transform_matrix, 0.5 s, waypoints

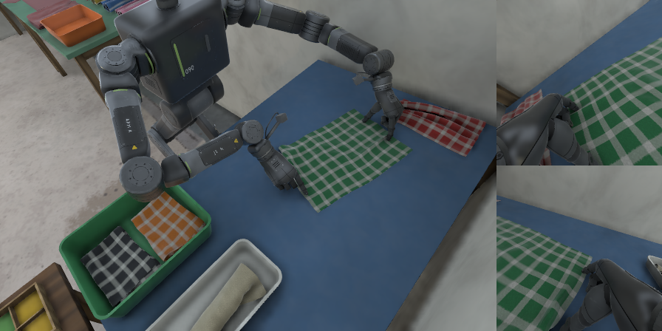R 490 -43 12, 10 33 -94, 96 -28 0, 73, tips 15 -13 123, 15 107 123, 7 44 74, -10 40 66, -22 39 59. L 599 303 14, -5 -17 -98, -96 29 -1, 68, tips 15 13 123, 16 -97 126, 6 -44 75, -10 -40 66, -22 -39 60. Base. Camera 778 -454 740, -48 39 -79, 74 66 -12
right matrix: 0.262 0.960 0.099 0.490 0.903 -0.280 0.325 -0.043 0.340 0.005 -0.940 0.012; gripper: 0.073; thumb: 0.015 -0.013 0.123; index: 0.015 0.107 0.123; middle: 0.007 0.044 0.074; ring: -0.010 0.040 0.066; little: -0.022 0.039 0.059
left matrix: -0.290 -0.956 -0.045 0.599 -0.941 0.293 -0.167 0.303 0.173 -0.006 -0.985 0.014; gripper: 0.068; thumb: 0.015 0.013 0.123; index: 0.016 -0.097 0.126; middle: 0.006 -0.044 0.075; ring: -0.010 -0.040 0.066; little: -0.022 -0.039 0.060
base: 0.000 0.000 0.000

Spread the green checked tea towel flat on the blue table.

right matrix: 0.247 0.965 0.086 0.489 0.913 -0.262 0.313 -0.043 0.324 0.001 -0.946 0.028; gripper: 0.053; thumb: 0.015 0.002 0.124; index: 0.015 0.092 0.125; little: -0.021 0.039 0.058
left matrix: -0.289 -0.956 -0.047 0.598 -0.941 0.293 -0.168 0.303 0.174 -0.004 -0.985 0.013; gripper: 0.067; index: 0.016 -0.093 0.126; ring: -0.010 -0.041 0.066; little: -0.021 -0.039 0.060
